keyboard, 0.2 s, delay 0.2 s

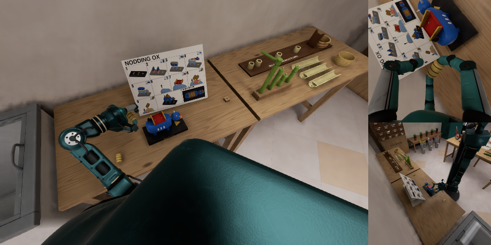R -218 548 380, 27 72 64, -70 60 -38, 40, tips 0 -24 150, 27 15 152, -27 15 152. Base. Head -64 58. Camera 747, 0 85 53, 100 0 0

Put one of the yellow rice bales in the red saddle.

> x15 B 2 0 -3.7
